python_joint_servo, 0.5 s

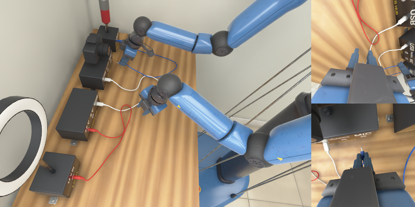R joints 6 19 78 3 -75 -8, 631 -259 55, 37 1 -93, 3 -100 0, 11. L joints -27 6 99 0 -84 74, 498 1 78, 32 -16 -93, 67 -66 34, 28. Torso joints 793. Base. Camera 482 405 731, -4 -56 -83, -99 -10 11
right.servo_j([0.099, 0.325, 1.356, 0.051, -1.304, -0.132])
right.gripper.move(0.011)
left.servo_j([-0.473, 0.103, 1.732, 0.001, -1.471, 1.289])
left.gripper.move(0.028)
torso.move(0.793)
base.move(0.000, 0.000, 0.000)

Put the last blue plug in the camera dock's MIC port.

right.servo_j([0.106, 0.417, 1.198, 0.043, -1.229, -0.114])
right.gripper.move(0.000)
left.servo_j([-0.473, 0.104, 1.731, 0.001, -1.471, 1.289])
